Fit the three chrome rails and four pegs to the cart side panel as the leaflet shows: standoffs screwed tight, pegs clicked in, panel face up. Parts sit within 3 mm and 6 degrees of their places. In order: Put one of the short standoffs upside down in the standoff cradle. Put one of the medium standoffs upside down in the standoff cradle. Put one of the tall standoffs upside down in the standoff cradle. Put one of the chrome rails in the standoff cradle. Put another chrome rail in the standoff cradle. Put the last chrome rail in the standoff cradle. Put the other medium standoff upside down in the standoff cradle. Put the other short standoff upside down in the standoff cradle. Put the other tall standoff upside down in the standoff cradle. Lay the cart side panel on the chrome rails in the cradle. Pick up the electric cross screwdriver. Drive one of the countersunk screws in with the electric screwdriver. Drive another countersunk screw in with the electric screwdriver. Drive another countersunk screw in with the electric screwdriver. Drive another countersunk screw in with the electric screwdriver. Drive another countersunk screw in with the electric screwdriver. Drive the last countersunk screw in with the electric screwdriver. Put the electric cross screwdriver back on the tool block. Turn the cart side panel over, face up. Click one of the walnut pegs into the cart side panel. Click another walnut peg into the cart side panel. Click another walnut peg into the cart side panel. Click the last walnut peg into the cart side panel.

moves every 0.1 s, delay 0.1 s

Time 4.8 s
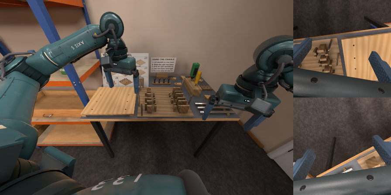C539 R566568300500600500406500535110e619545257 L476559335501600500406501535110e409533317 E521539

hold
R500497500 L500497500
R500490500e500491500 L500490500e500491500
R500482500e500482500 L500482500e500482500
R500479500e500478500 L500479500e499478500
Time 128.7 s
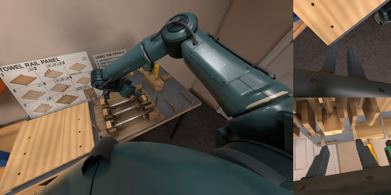C548 R489595346559570541443500582051e523522323 L380592253500600500591500458019e376536178 E480548

B499468545
B499466548
B499464551
B499463552
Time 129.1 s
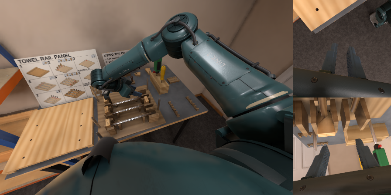C548 R489595346559570541443500582051e523522323 L380592253500600500591500458019e376536178 E480548

B499462554
B499461555
B499460556
B499459556
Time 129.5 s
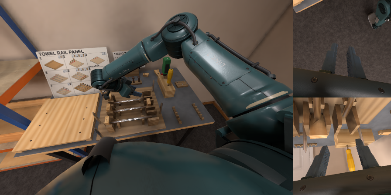C548 R489595346559570541443500582051e523522323 L380592253500600500591500458019e376536178 E480548

B499459557
B500460557
B500460557
B499461556
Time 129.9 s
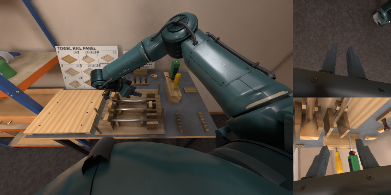C548 R489595346559570541443500582051e523522323 L380592253500600500591500458019e376536178 E480548

B499462554
B499463552
B499464550
B499465548
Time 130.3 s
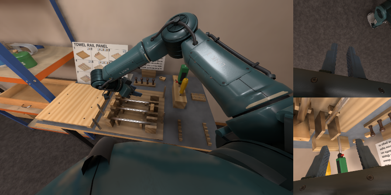C548 R489595346559570541443500582051e523522322 L380592253500600500591500458019e376536178 E480548

B499467546
B499470543
B499472540
B499475536
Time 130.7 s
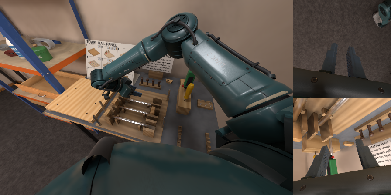C548 R489595346559570541443500582051e523522323 L380592253500600500591500458019e376536178 E480548

B499477532
B499480529
B499482525
B499485520
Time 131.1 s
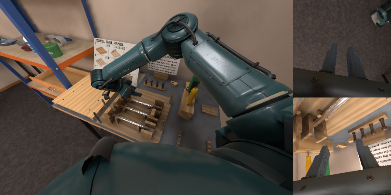C548 R489595346558570541443500582051e523522322 L380592253500600500591500458019e376536178 E480548

B499489516
B499492512
B500495507
hold
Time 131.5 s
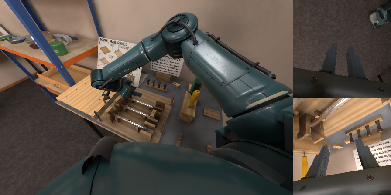C548 R489595346558570541443500582051e523522323 L380592253500600500591500458019e376536178 E480548

hold
hold
R500500500
hold
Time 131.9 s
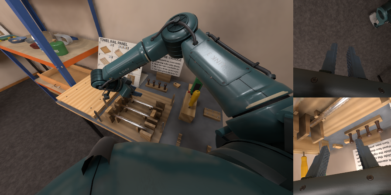C548 R489595346558570541443500582051e523522323 L380592253500600500591500458019e376536178 E480548

hold
hold
R512496505496502503506
R525493510491505507500
R537489515486508512500
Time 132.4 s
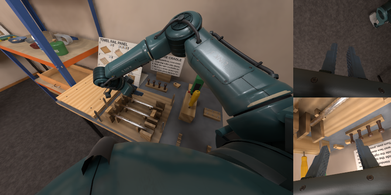C548 R494593348556575535445502584057e531520325 L380592253500600500591500458019e376536178 E480548

R543488517482510516500
R545488518480512519500
R545489518481513522500
R544490519483515524500
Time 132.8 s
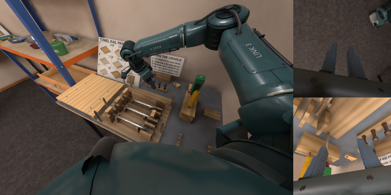C548 R512588355536593504457513590057e561519328 L380592253500600500591500458019e376536178 E480548

R543491520484518525500
R543493520487520526500
R543495522490521527500
R543496524494523526500
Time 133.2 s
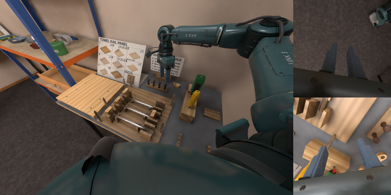C548 R531585364495598481477518596057e586526322 L380592253500600500591500458019e376536178 E480548

R543497525497525525500
R543498527501526524500e540513474
R544500528504527522500e536511473
R545506529506528518500
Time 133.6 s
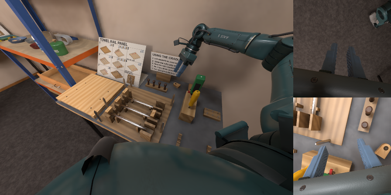C548 R549584376455589490508515599057e603532312 L380592253500600500591500458019e376536178 E480548

R544512529508528515500
R537525525510527512500
R529536521511526509500
R517545514510524506500
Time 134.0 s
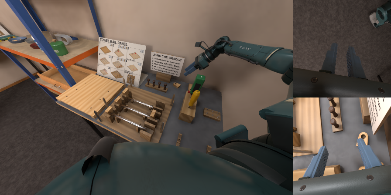C548 R566594387441578523545507589057e613538302 L380592253500600500591500458019e376536178 E480548

R506548508510522504500
R499543504508517503500
R497533504505511502500
R496526505503505501500
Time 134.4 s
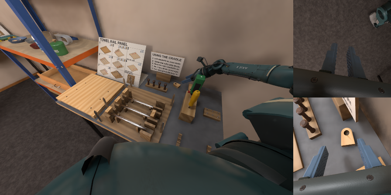C548 R567611390447571546566501575057e615543298 L380592253500600500591500458019e376536178 E480548

R496522505501502500500
R497514503
hold
hold
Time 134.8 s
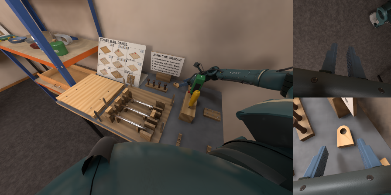C548 R566617391447571547567500574057e613545301 L380592253500600500591500458019e376536178 E480548

hold
R497508503
R495515507500501500500
R494518508
R495517507500501499500
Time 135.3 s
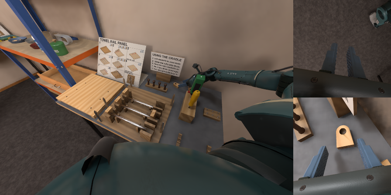C548 R565621393448571548568500574057e611548304 L380592253500600500591500458019e376536178 E480548

R496516506
R496514506
hold
R499502501
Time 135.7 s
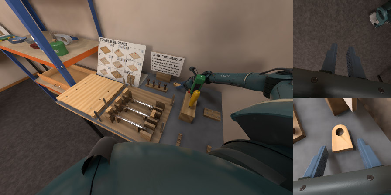C548 R563628396448571548568500574057e607551306 L380592253500600500591500458019e376536178 E480548

hold
R500500500500500500460
R500500500500500500460
R500500500500500500460
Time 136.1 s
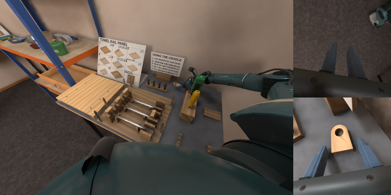C548 R563628396449571548568500573047e607551306 L380592253500600500591500458019e376536178 E480548

R500500500500500500460
R500500500500500500490
R500500500500500500490
R500500500500500500490
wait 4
R502489496e506490496
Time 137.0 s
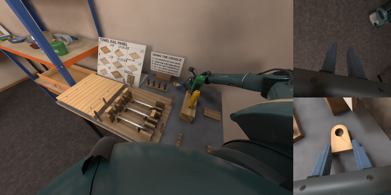C548 R563628396448571548568500573038e607551306 L380592253500600500591500458019e376536178 E480548

R504476492e512480491
R505468490499499501500
R503466491496497503500
R502460492492494505500
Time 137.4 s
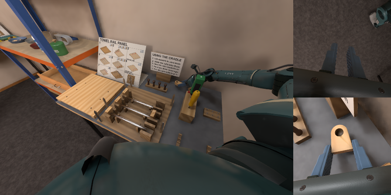C548 R565618393447571547567501574038e612544302 L380592253500600500591500458019e376536178 E480548

R500451494489491507500
R498445494485489507500
R494443492483487507500
R486446483482485505500
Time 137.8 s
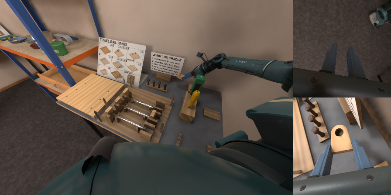C548 R564597389436572526556521580038e611539304 L380592253500600500591500458019e376536178 E480548

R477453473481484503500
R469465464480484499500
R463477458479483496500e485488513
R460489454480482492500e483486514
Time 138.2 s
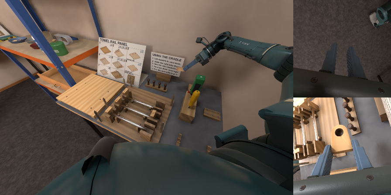C548 R554579377432573491537544582038e606534309 L380592253500600500591500458019e376536178 E480548

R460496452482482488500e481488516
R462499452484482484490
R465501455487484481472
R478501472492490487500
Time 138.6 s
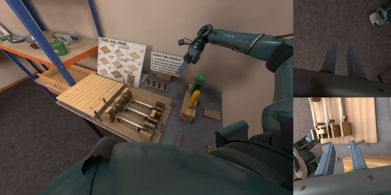C548 R538577357454578457527558577024e597529316 L380592253500600500591500458019e376536178 E480548

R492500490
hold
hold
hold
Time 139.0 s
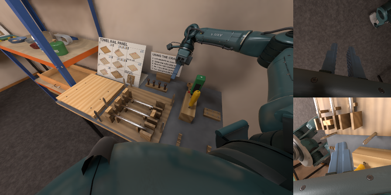C548 R534577352463579451527560576000e596529317 L380592253500600500591500458019e376536178 E480548

R513500509503501501540
R528501519507503503540
R540501528512505505540
R546501533515507506540
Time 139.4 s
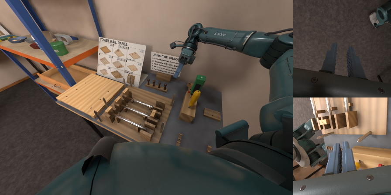C548 R542578357459581457528555579014e600530314 L380592253500600500591500458019e376536178 E480548

R549501535517508507539
R550502536519508507500
R549505536521509507500
R547511536521509507500
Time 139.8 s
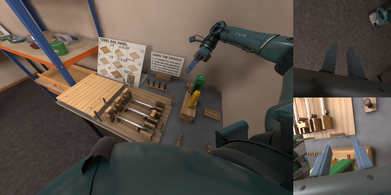C548 R563578372447584485533537587050e609533307 L380592253500600500591500458019e376536178 E480548

R544523533521509507500e513509486
R538534529520509506500
R530544523519508505500
R522549518517507505500
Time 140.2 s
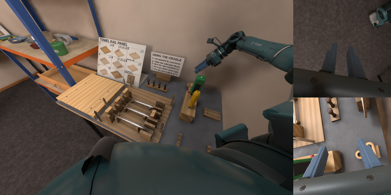C548 R580589386440578516542514590057e613538302 L380592253500600500591500458019e376536178 E480548

R515544512513506503500
R511535508509505502500
R505529504
R502525502
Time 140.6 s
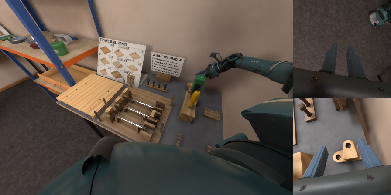C548 R587606391438571534548500588057e613544302 L380592253500600500591500458019e376536178 E480548

R500515501
hold
R500500500
hold
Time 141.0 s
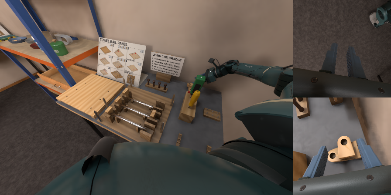C548 R587611391438571534548500587057e612546303 L380592253500600500591500458019e376536178 E480548

R500502500
R501509500
R503517500500499500500
R503520500
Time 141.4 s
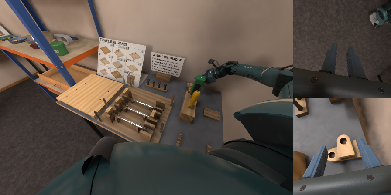C548 R588615391438571534548500588057e610548304 L380592253500600500591500458019e376536178 E480548

R502519499
R501517500
R501515500
R500510500
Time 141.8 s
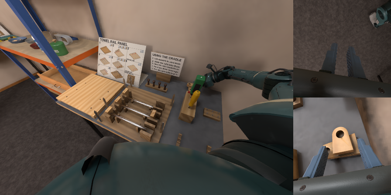C548 R588622391438571534548500588057e607552306 L380592253500600500591500458019e376536178 E480548

hold
hold
R500500500500500500460
R500500500500500500460
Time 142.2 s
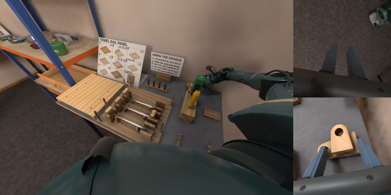C548 R588623391438571534548500588051e607553306 L380592253500600500591500458019e376536178 E480548

R500500500500500500460
R500500500500500500460
R500500500500500500490
R500500500500500500490
R500500500500500500490
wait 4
R499487500
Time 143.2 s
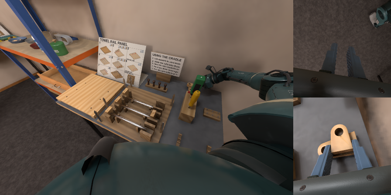C548 R588623391438571534548500588038e607553306 L380592253500600500591500458019e376536178 E480548

R498474499
R496466496499499501500
R491465493496497503500e508480495
R484460487491494506500e505483496
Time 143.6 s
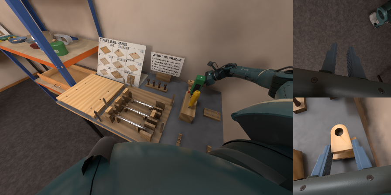C548 R587613390437571532547502588038e611546303 L380592253500600500591500458019e376536178 E480548

R476455481487492508500e503484499
R472453476484490508500e500487501
R468453473482488507500
R464459469480487504500
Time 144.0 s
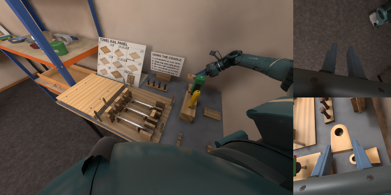C548 R577594381427568510535523591038e612540303 L380592253500600500591500458019e376536178 E480548

R461464465479486501500
R458471462479484498500
R457478461479484495500
R456486460480484490500
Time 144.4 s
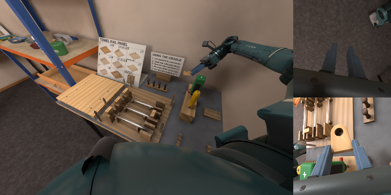C548 R560580366429566475516550585038e609536307 L380592253500600500591500458019e376536178 E480548

R456492459482484486500e481490518
R457496459485484481500e477486520
R458499460488484478500
R459501461491486475500
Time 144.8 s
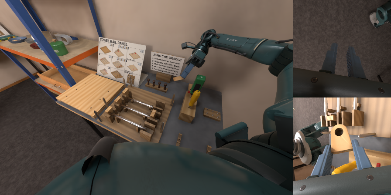C548 R542577349455570445512566574038e600531314 L380592253500600500591500458019e376536178 E480548

R460502463495487472500
R461501464499488470500
R460501466503490470500e449480521
R460503467506492470500e443479518
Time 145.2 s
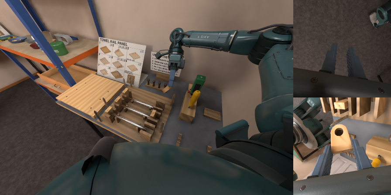C548 R525578333497577436526562574038e581524324 L380592253500600500591500458019e376536178 E480548

R460505467509493470500e436481514
R460508468512494472500e431484509
R460511469515495474500e426488503
R460516471516496476500e424493496
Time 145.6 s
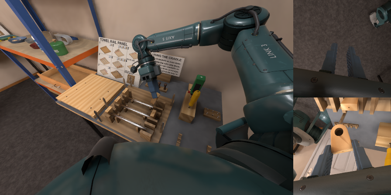C548 R508580319537577449540536584038e552517327 L380592253500600500591500458019e376536178 E480548

R462521472516497478500
R470522476513498483500
R479521481510498489500
R490522487505499495500
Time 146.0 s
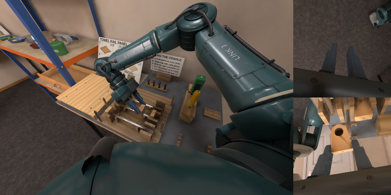C548 R493589308562571467543505590038e526520323 L380592253500600500591500458019e376536178 E480548

R496521492
R500513497500500500500
R500504499
hold
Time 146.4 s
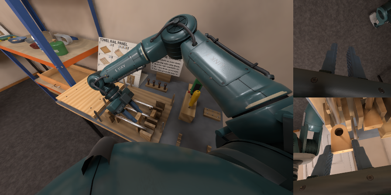C548 R492596305564570470542500591038e523523322 L380592253500600500591500458019e376536178 E480548

hold
R509503495
R518506490
R524508488500501500500
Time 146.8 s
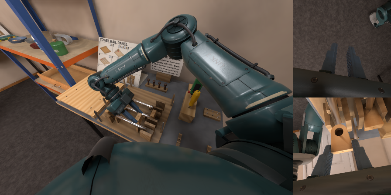C548 R494597304564570470542500591038e526522323 L380592253500600500591500458019e376536178 E480548

R523509487
R519513489
R514517492
R508519496
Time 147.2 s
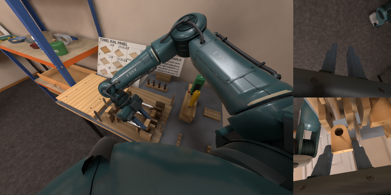C548 R503601299564571469543500590038e530524326 L380592253500600500591500458019e376536178 E480548

R503518499
R501515500
R500511499
R500506499
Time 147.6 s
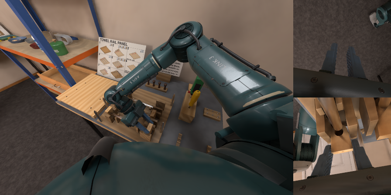C548 R504608299564570469543500590038e530528326 L380592253500600500591500458019e376536178 E480548

R499503499
hold
hold
R499501500
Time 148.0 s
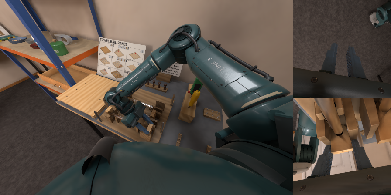C548 R504609299565570470543500590038e529528326 L380592253500600500591500458019e376536178 E480548

R498500500
R496500501
R493500502
R492500503
R492500503
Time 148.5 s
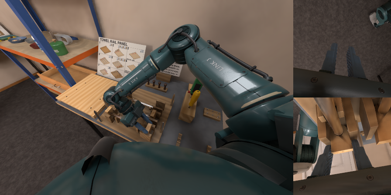C548 R502609300564570469543500590038e528529325 L380592253500600500591500458019e376536178 E480548

R493500503
R494500502
hold
hold
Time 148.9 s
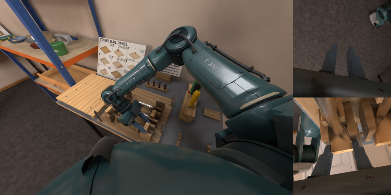C548 R501609300565570469543500590038e527529325 L380592253500600500591500458019e376536178 E480548

R500500500500500500500
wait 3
R500500500500500500514
R500500500500500500510
hold
hold
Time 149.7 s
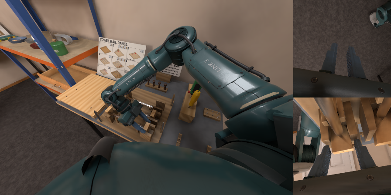C548 R501609300565570469543500590048e527529325 L380592253500600500591500458019e376536178 E480548

hold
R495494502500500501500
R490486504
R489483505
R492483505500500500512
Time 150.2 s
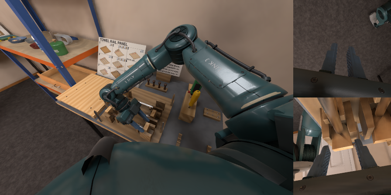C548 R498605301564571469543500590048e526527324 L380592253500600500591500458019e376536178 E480548

R499479508499499503500
R509473512497498506500
R517465517494496510500
R521457521493495513500
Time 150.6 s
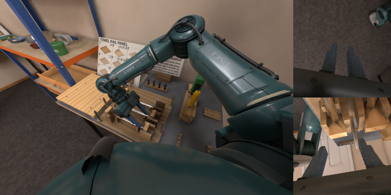C548 R499595305560573469541506591060e535520326 L380592253500600500591500458019e376536178 E480548

R524455525493494515500
R526458527493492516500
R530463531494490516500e555485494
R533468534496489517500
